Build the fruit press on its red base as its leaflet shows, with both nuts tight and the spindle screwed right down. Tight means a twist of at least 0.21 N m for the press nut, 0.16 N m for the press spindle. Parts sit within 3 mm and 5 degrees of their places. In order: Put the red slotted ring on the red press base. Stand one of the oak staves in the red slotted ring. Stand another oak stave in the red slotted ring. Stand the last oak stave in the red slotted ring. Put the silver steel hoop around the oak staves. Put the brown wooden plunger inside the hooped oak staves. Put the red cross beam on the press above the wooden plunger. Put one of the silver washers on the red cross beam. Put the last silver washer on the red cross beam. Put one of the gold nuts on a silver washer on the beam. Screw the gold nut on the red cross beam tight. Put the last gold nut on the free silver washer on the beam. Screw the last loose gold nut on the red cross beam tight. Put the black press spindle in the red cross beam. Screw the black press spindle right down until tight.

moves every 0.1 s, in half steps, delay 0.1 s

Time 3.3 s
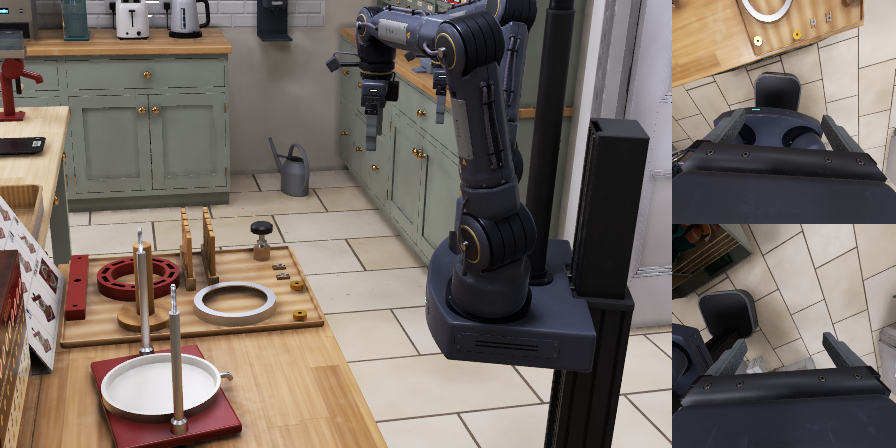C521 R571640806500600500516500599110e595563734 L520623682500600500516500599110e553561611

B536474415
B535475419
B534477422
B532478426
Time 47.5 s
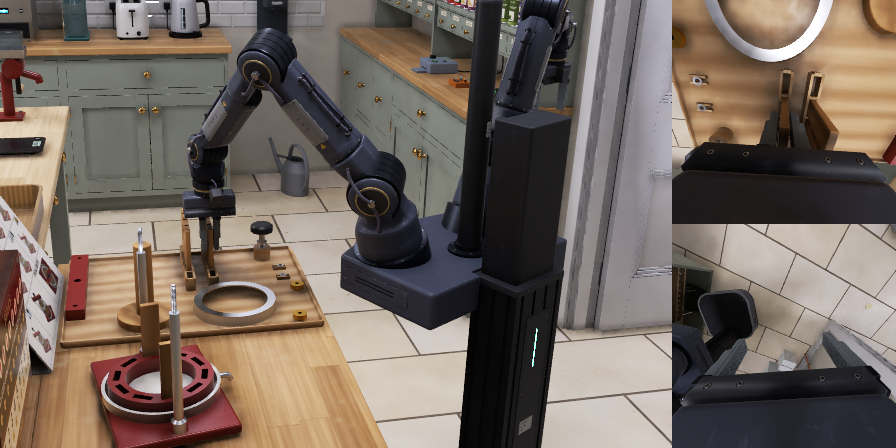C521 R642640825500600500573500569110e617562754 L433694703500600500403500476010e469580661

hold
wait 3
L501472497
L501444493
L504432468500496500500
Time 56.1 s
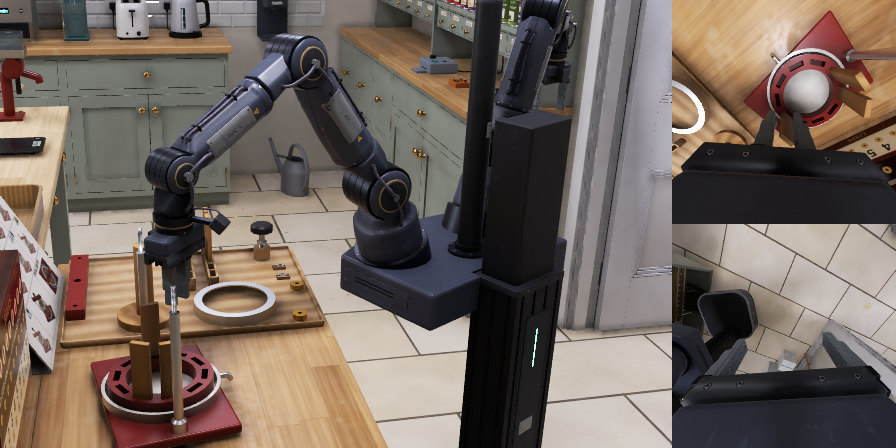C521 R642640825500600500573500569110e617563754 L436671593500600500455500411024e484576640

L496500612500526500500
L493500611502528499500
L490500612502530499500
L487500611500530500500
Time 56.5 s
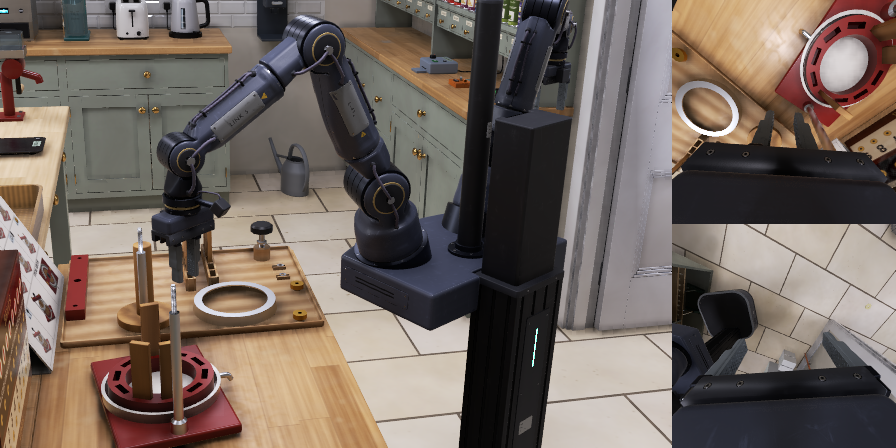C521 R642640825500600500573500569110e617563754 L435672616500600500438500421028e491569647

L485500612500530500500
L483500611500528500500
L483500611502528499500
L480500610502528499500
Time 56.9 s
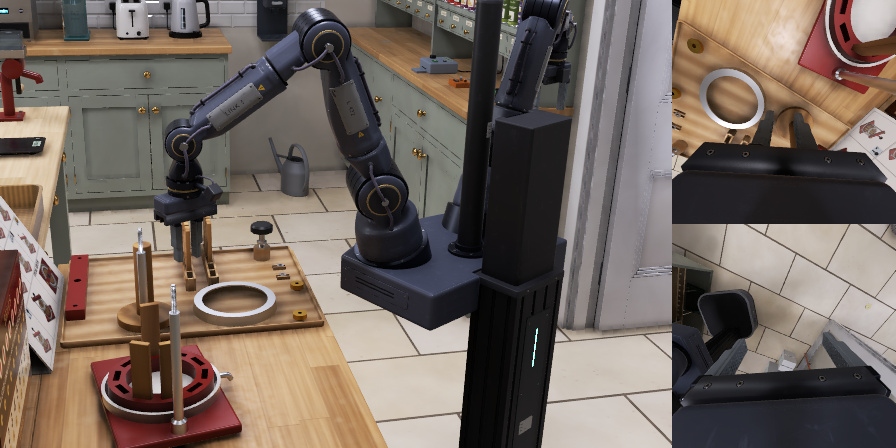C521 R642640825500600500573500569110e617563754 L432672640500600500423500436028e494567650

L480500610502528499500
L480500614500528500500
L481500612500526500500e471512503
L481500612500526500500
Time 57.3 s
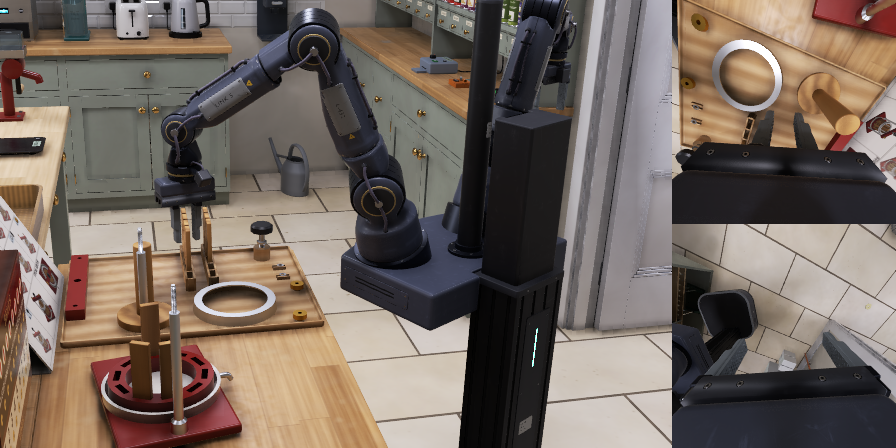C521 R642640825500600500573500569110e617563754 L427672667500600500411500455028e490569652

L480502610502524499500
L479500612503522501500
L481502603501518502500
L485506595501516502500
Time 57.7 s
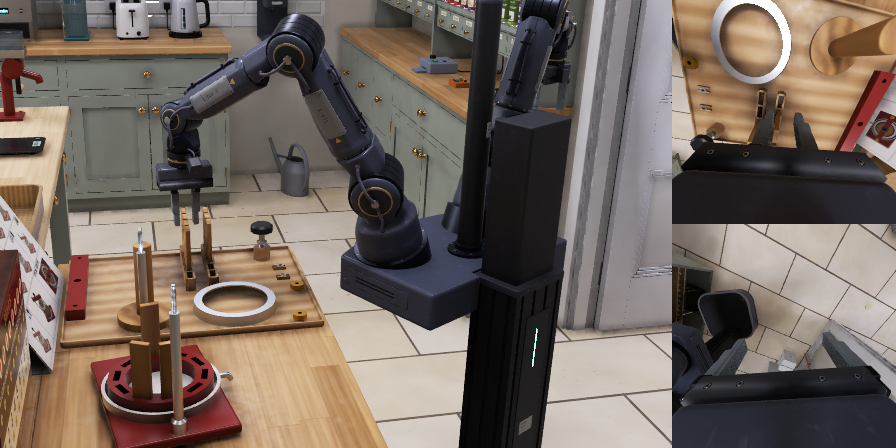C521 R642640825500600500573500569110e617563754 L423672687500600500405500468028e483571654

L488516572500512500500
L493526542500508500500
L498526516
hold
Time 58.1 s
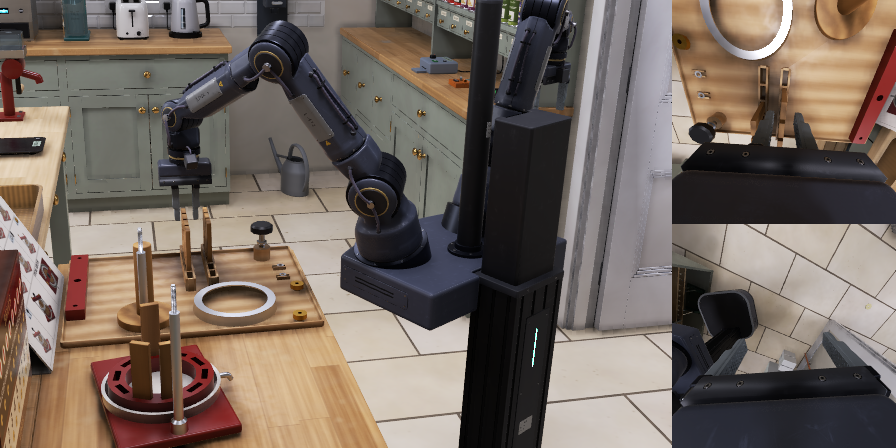C521 R642640826500600500573500569110e617563754 L421676700500600499403500476028e475576660

hold
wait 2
L501500497
L502500495
hold
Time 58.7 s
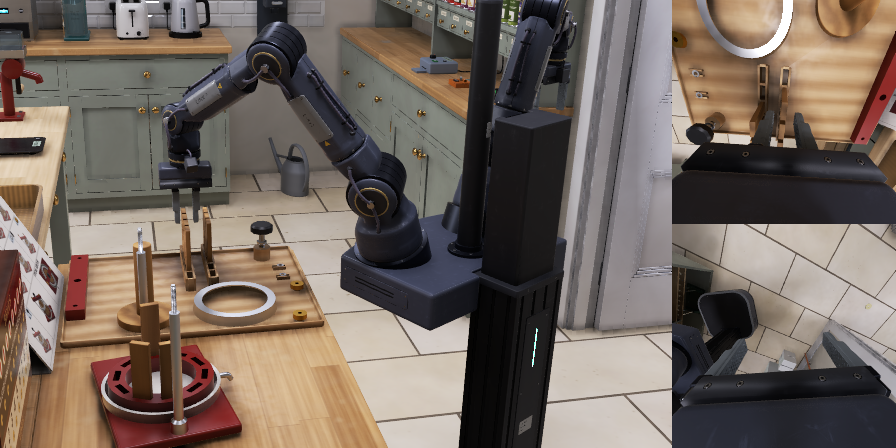C521 R642640825500600500573500569110e617563754 L421677700500600500403500476028e474576660

hold
hold
L501522497
L501546497
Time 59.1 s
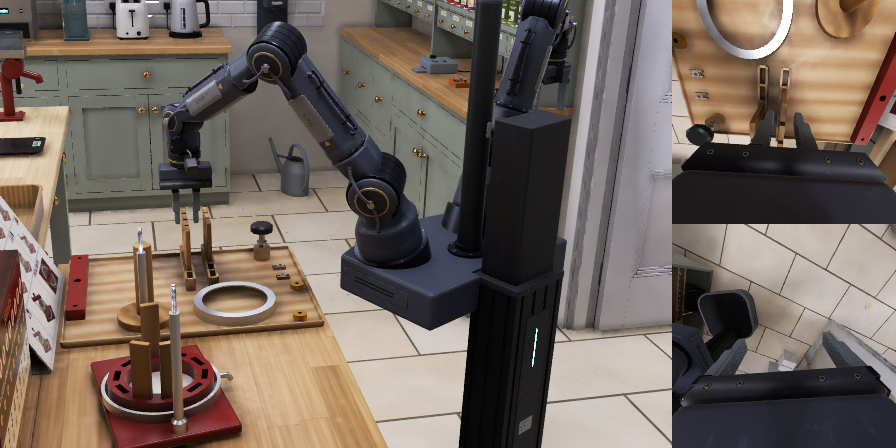C521 R642640825500600500573500569110e617563754 L421677700500600500403500476028e474576660

L501562497
L499562498
L502556499
L502540499
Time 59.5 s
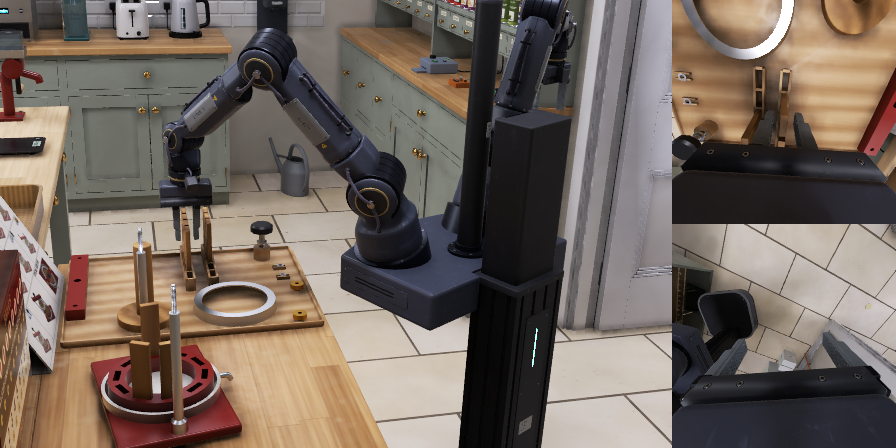C521 R642640825500600500573500569110e617563754 L421689700500600500403500476028e468580662

L502520499
hold
hold
L501498497502500499472
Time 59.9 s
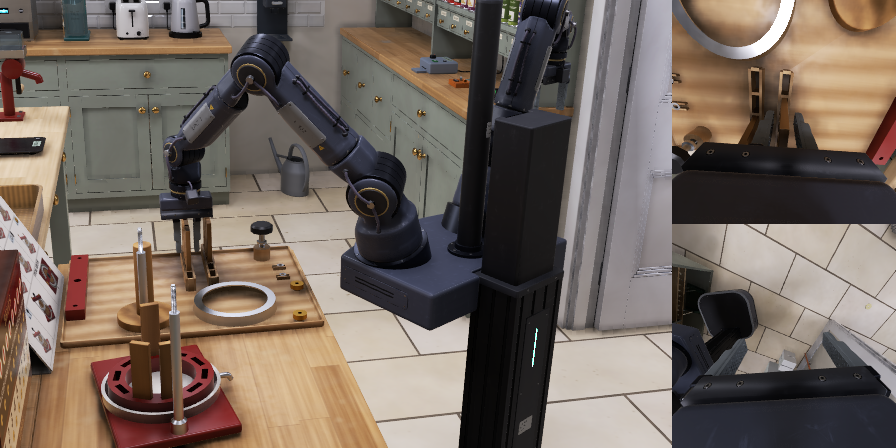C521 R642640825500600500573500569110e617563754 L421694700500600500403500476028e466582664

hold
hold
hold
hold
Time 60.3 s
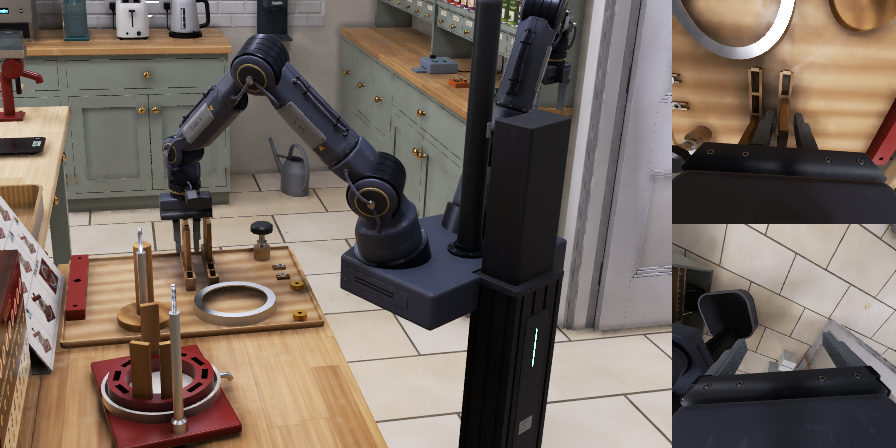C521 R642640825500600500573500569110e617563754 L421694700501600500403501476021e466582663

hold
hold
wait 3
L502472499e513490488
L500442496e527478482
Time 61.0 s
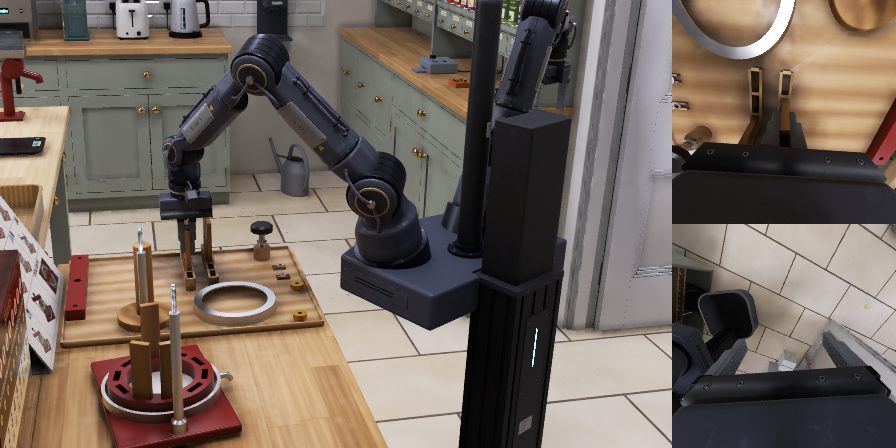C521 R642640825500600500573500569110e617563754 L421694700501600500403501476009e466582663

L501416482500498500500e545466477
L506410463500496500500e554462474
L510424435500494500500
L513448410500494500500
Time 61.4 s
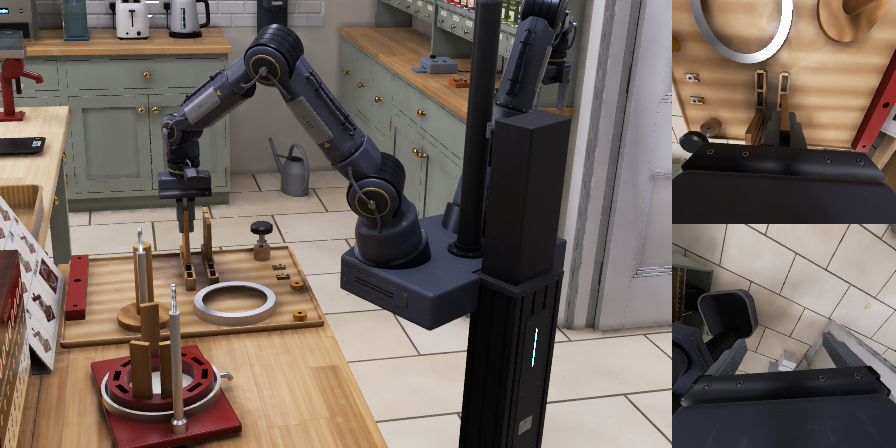C521 R642640825500600500573500569110e617563754 L421679696500600500403500474009e474576658

L513466393500492500500
L514472391500490500500
L516472390499490498500
L514472391499490498500
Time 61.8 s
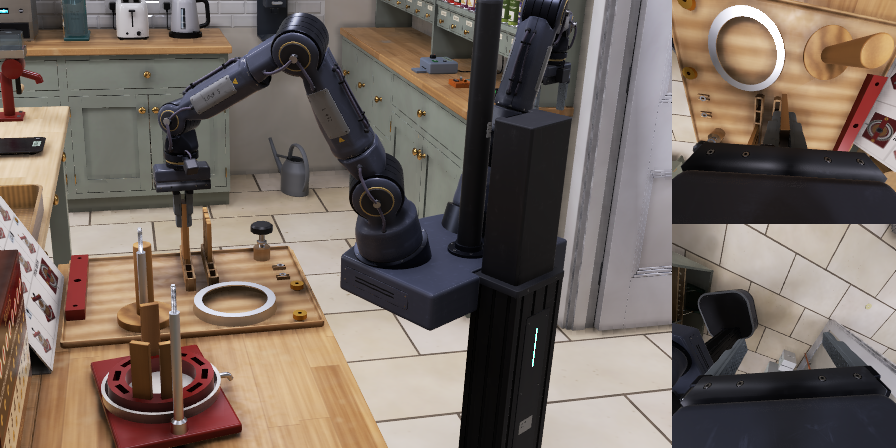C521 R642640825500600500573500569110e617563754 L424670676500600501405500469009e486570652

L514472391500488500500
L515474393500488500500
L514472391498488501500
L513472389498488501500
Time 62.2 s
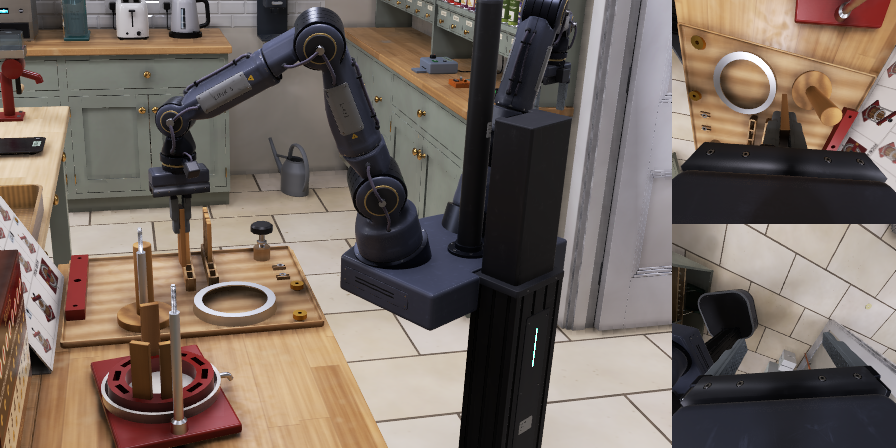C521 R642640825500600500573500569110e617563754 L427665653500600501408501461009e494567650

L511472390500488500500
L511474390500488500500
L509476390500488500500
L507476391500488500500
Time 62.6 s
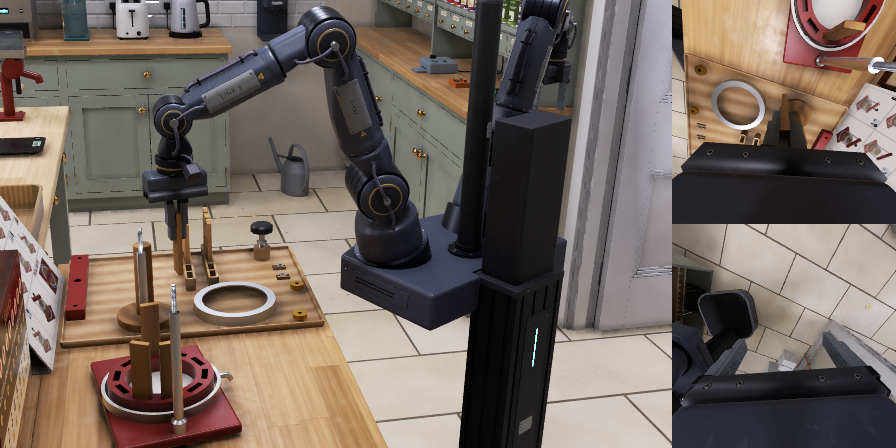C521 R642640825500600500573500569110e617563754 L429659630500600501412500453009e496566650

L505476390500488500500
L502476389498488501500
L499476390498488501500
L496476389497488499500e463532461
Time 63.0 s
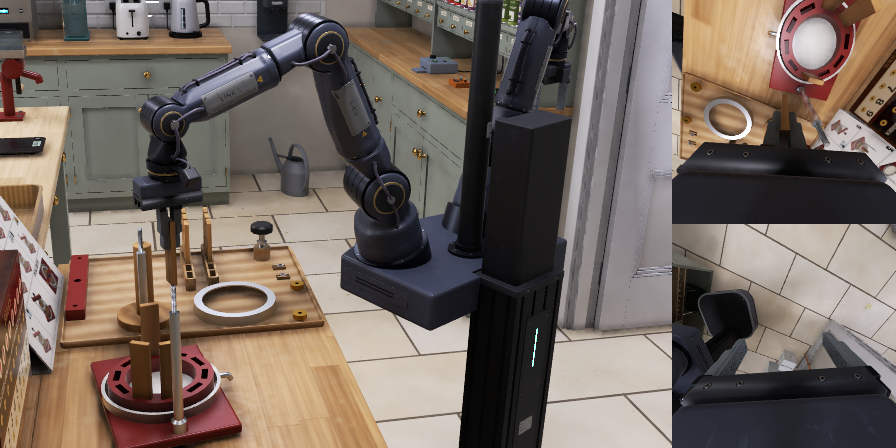C521 R642640825500600500573500569110e617563754 L430654607500600501416500446009e492569647

L490480390499490498500
L483482390500490500500
L471484393499490503500
L461492399498490501500
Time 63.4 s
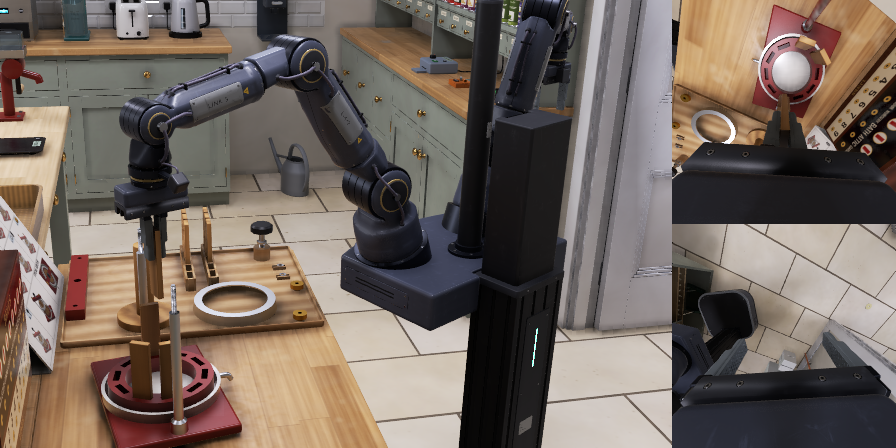C521 R642640825500600500573500569110e617563754 L427650584500600501420501439009e482578637

L456520414498492501500
L459554437498492501500
L470584463
L484598483
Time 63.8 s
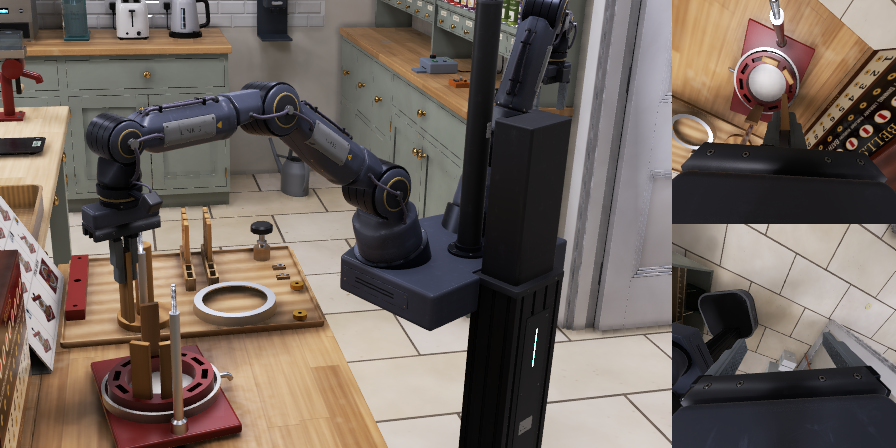C521 R642640825500600500573500569110e617563754 L419654566500600501424501434009e471597624

L494600496
L500588500
L501568502
L501548502
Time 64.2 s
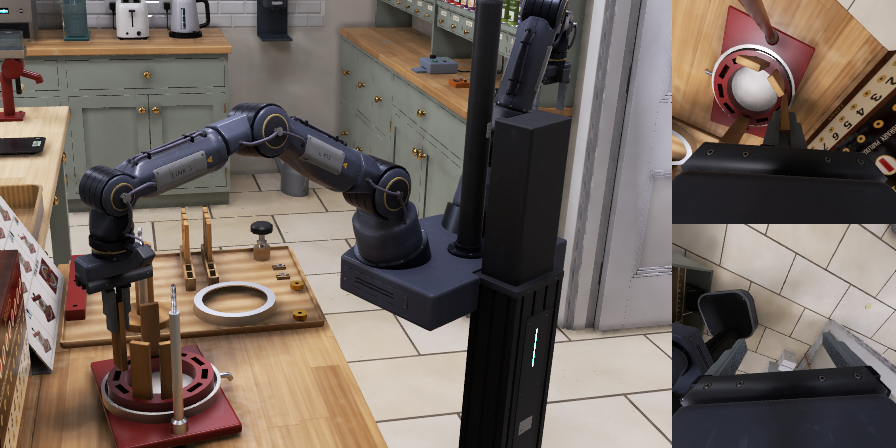C521 R642640825500600500573500569110e617563754 L417674564500600500425500434009e468603621

L501524502500498500500
L503508501
hold
hold
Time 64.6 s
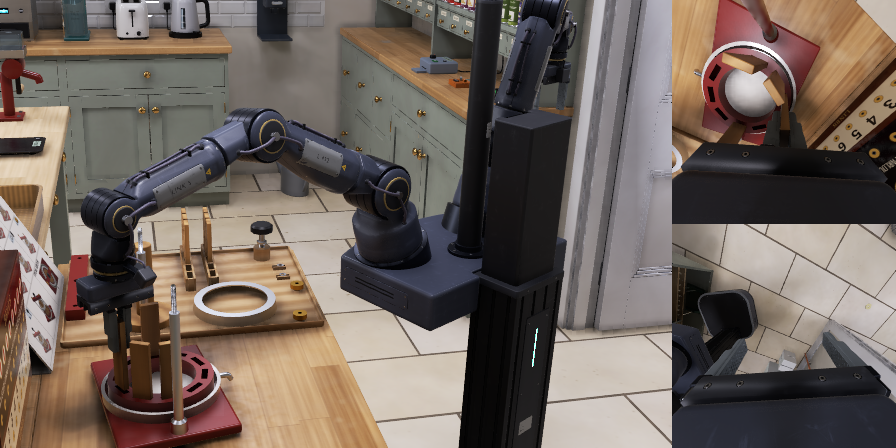C521 R642640825500600500573500569110e617563754 L417681564500600500426500433009e467605621

hold
hold
L502498504
hold
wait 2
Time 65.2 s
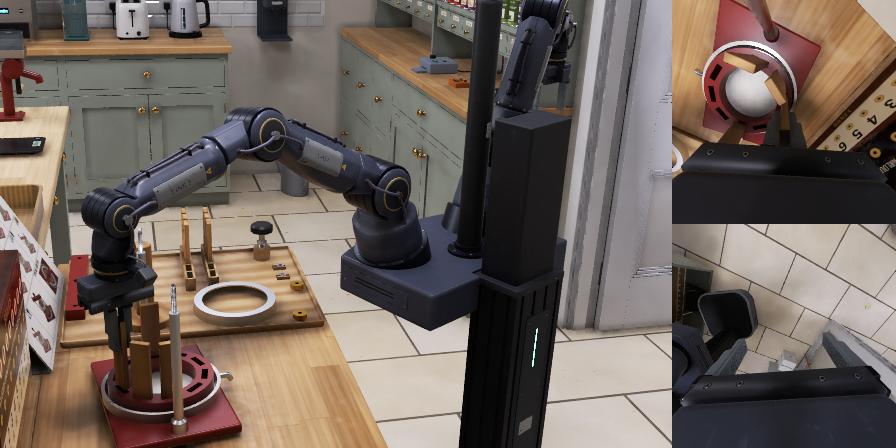C521 R642640825500600500573500569110e617563754 L417681564500600500426500433009e467605621

L501500502
L501504502
L500510500
L500512500
L500510500
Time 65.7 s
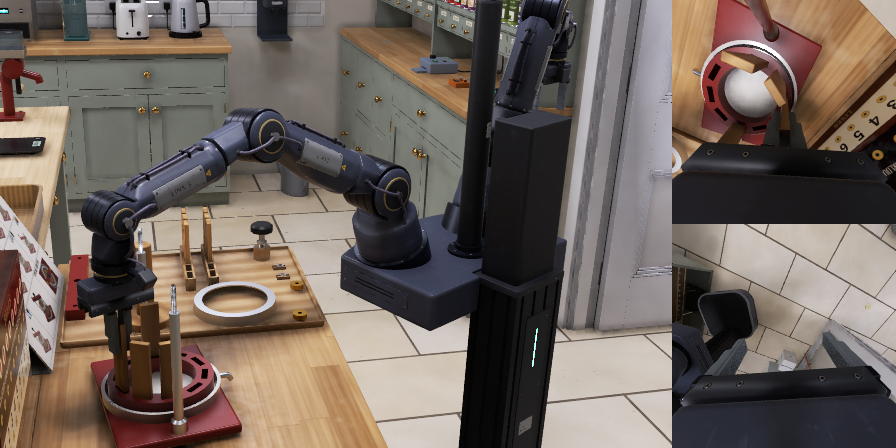C521 R642640825500600500573500569110e617563754 L417682564500600500426500433009e467605621

L501508502
L501510502
L501510502
L503510501
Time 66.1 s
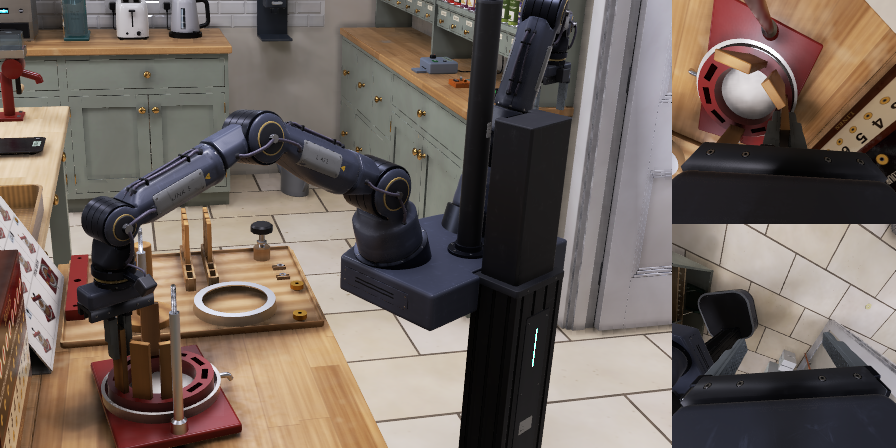C521 R642640825500600500573500569110e617563754 L416685564500600500426500433009e467606621

L503510501
L503510501
L501510502
L501510502
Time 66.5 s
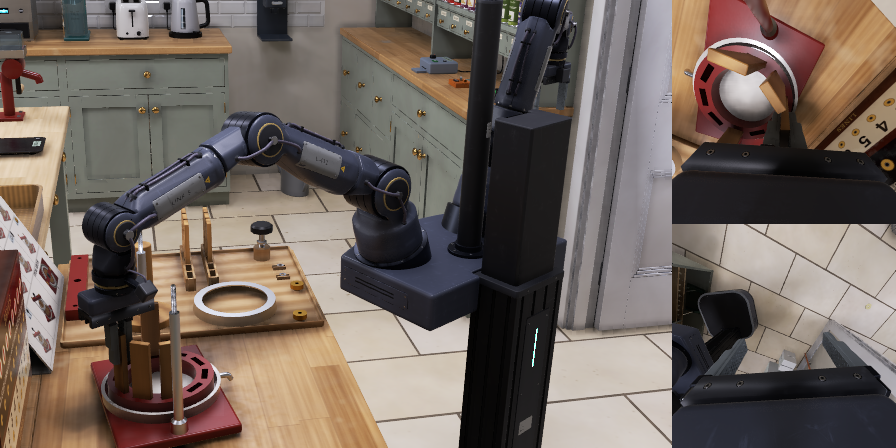C521 R642640825500600500573500569110e617563754 L416687564500600500426500433009e466607621

L503508501
hold
hold
L500500500499500498515
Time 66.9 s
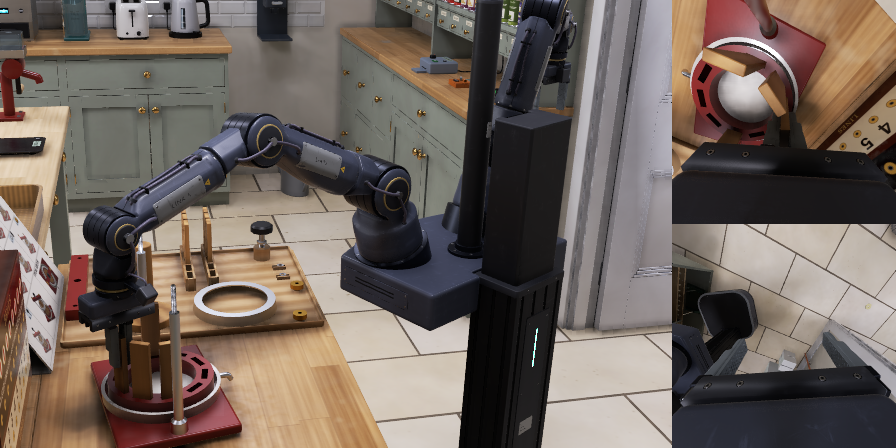C521 R642640825500600500573500569110e617563754 L417688564500600500426500433009e466607621

hold
hold
L503500501
hold
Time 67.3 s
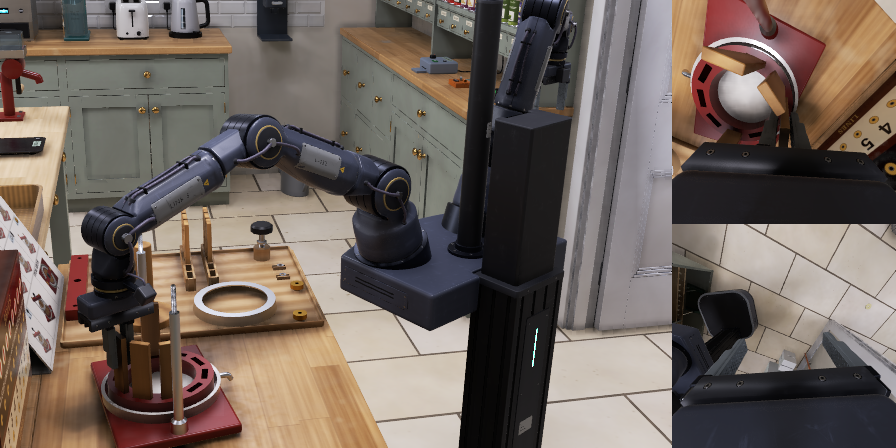C521 R642640825500600500573500569110e617563754 L416689564501600500426500433023e466608621

hold
hold
L500478500
L501452502501500502500
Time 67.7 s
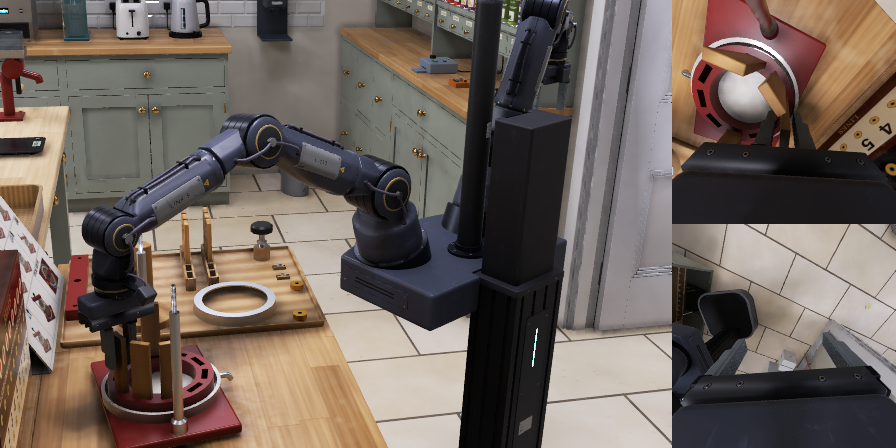C521 R642640825500600500573500569110e617563754 L417688564501600500426500433024e466608621

L509424507501502502500
L523412519
L541428542500504500500
L560464568500506500500
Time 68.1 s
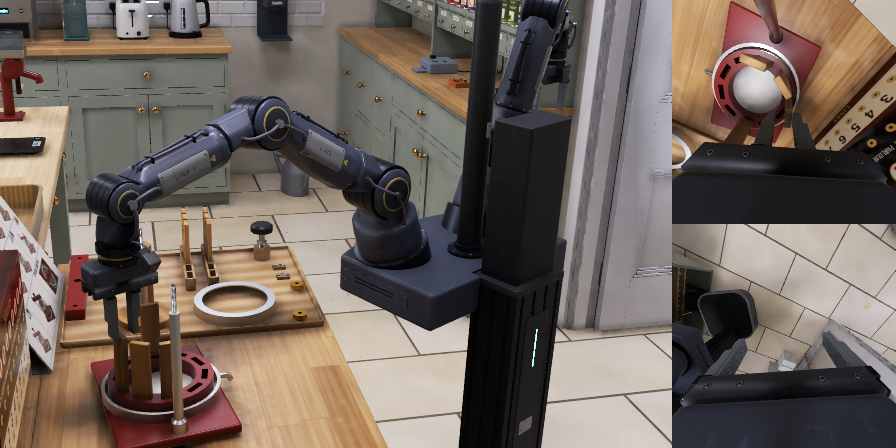C521 R642640825500600500573500569110e617563754 L419673567500600500425500434024e469600623

L568490587500508500500
L561498592500508500500e556420553
L552500600502510499500
L543500606501510497500
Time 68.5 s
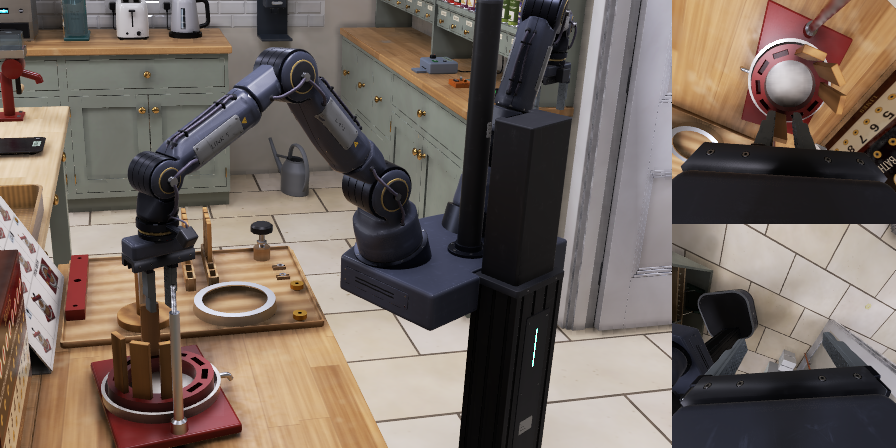C521 R642640825500600500573500569110e617563754 L432671584499600499421499438024e479581635

L534500609501510497500
L526500612500510500504
L519500611500512500500
L513500611502512499500
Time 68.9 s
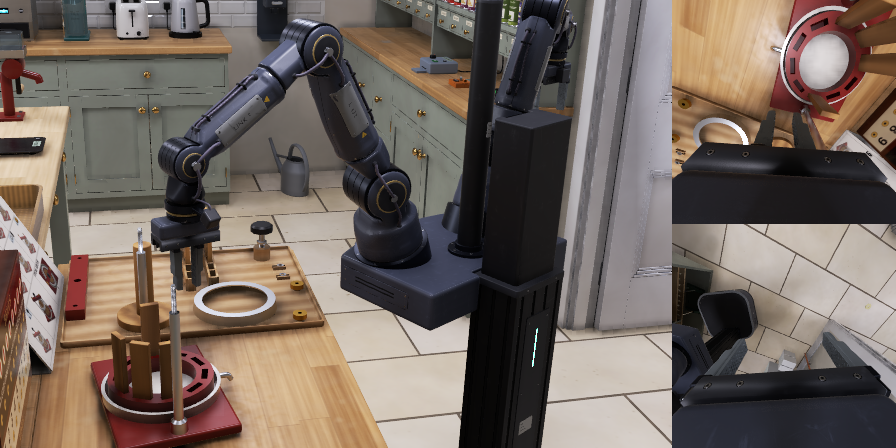C521 R642640825500600500573500569110e617563754 L438671607499600499417499445024e490570645

L509500611502512499500
L503500613502512499500
L499500613502512499500
L495502610502512499500
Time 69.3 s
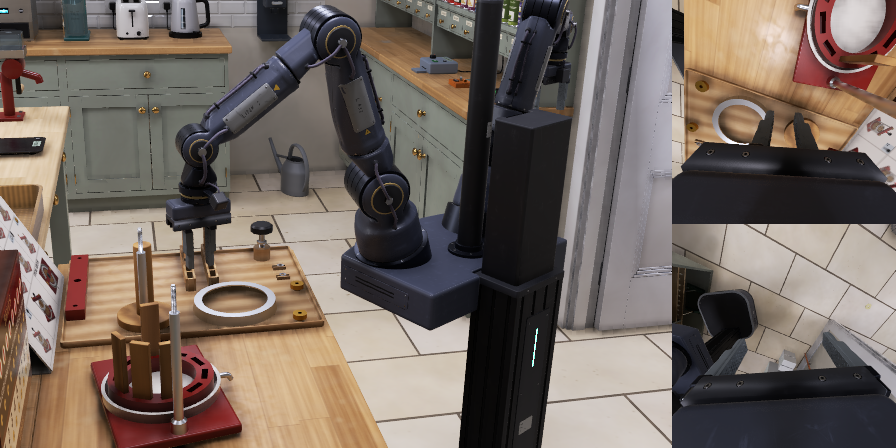C521 R642640825500600500573500569110e617563754 L440671631500600500412500452028e498566650

L493502609500512500500
L491500610500512500500
L489500610500512500500
L489500610502512499500
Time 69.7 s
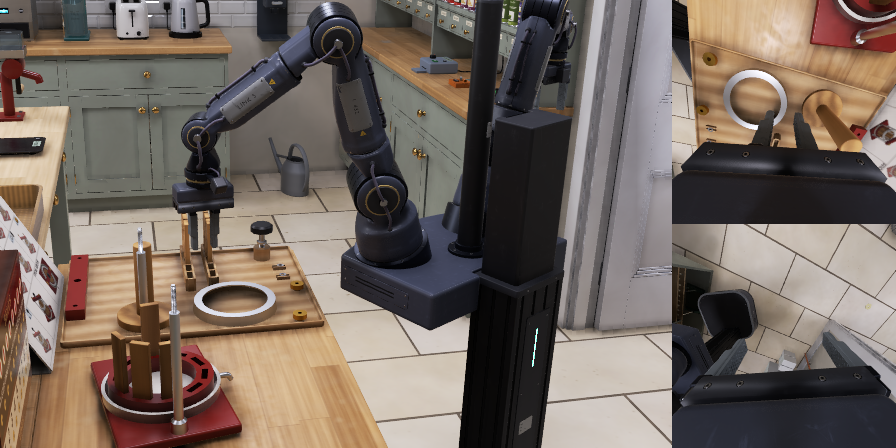C521 R642640825500600500573500569110e617563754 L438672654500600499408499460028e500565651

L487500611502510499500
L487500611502510499500
L486500609500510500500
L488500609500510500500
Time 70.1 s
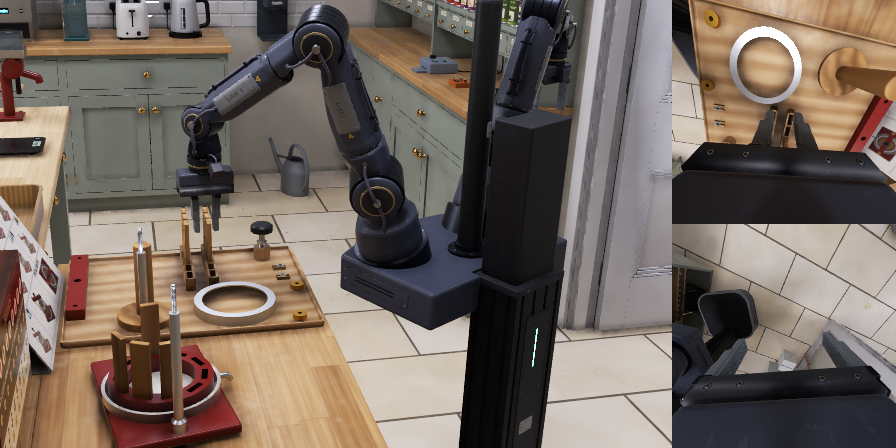C521 R642640825500600500573500569110e617563754 L435672678500600500405500467028e494567652

L488502609502510499500e448522515
L488502609503508501500
L488504602501506502500
L490506593500506500500
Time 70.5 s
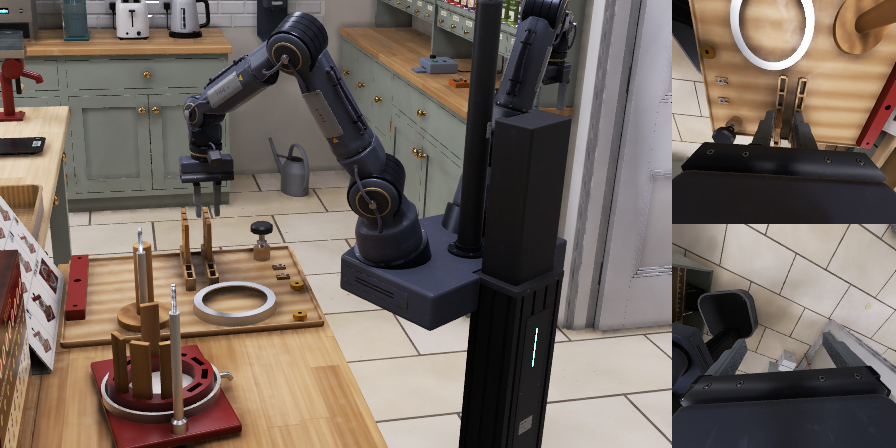C521 R642640825500600500573500569110e617563754 L433672700500600500404500473028e483571656

L492516566500506500500
L495528535
L500524511
hold
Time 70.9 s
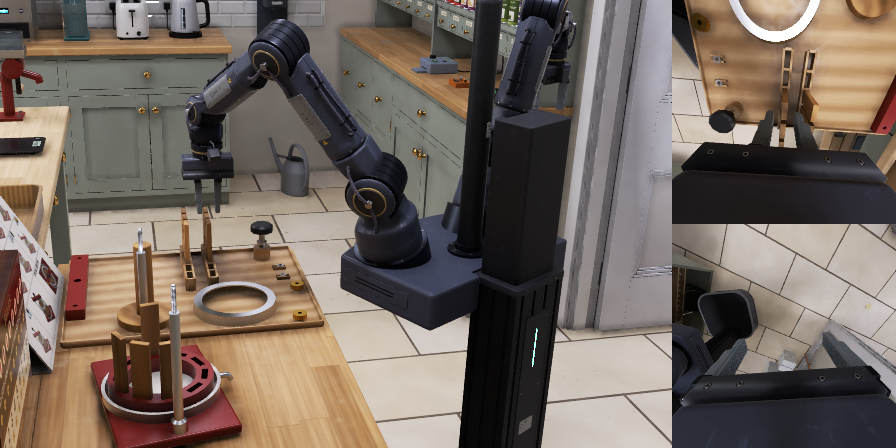C521 R642640826500600500573500569110e617563754 L431677712500600499403500476028e475575662

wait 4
L501500497
L500500496
hold
hold
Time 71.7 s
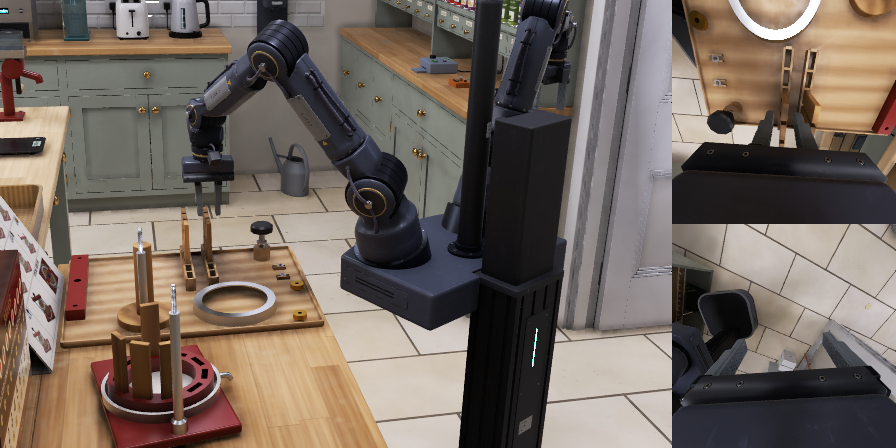C521 R642640825500600500573500569110e617563754 L432677712500600500403500476028e474576663

hold
L499522498
L499546498502500499500
L499564498
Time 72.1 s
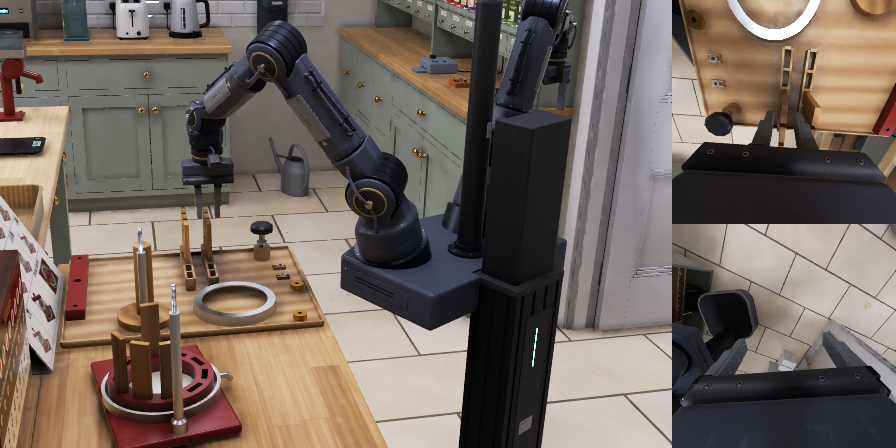C521 R642640825500600500573500569110e617563754 L431680712500600500403500477028e473576663

L499564498
L501554497e471524508
L502538499
L501520497
